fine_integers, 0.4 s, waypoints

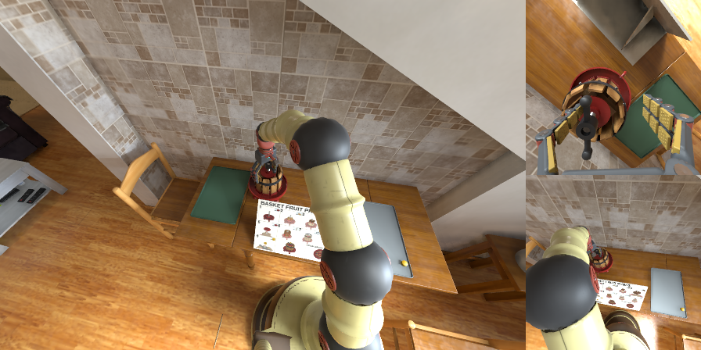R 644 240 994, 0 0 -100, -66 75 0, 115. Base. Camera 54 200 1749, 61 5 -79, 9 -100 0
64434,23998,99375,-11152,29348,13,11463,0,0,0

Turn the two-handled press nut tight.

64551,30866,99008,-11141,29443,7,11442,-8,-66,-3
